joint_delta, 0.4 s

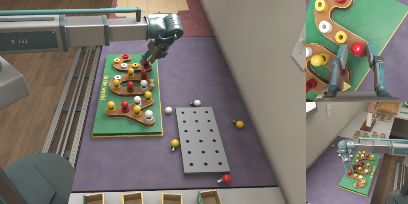R joints 34 85 115 115 25 -105 -105, 612 -262 832, -5 53 -85, 95 -23 -19, 39. Torso joints 593. Base. Camera -62 -899 1457, 54 49 -69, 67 -74 0

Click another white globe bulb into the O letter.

R501515500500498488511500 B500500500
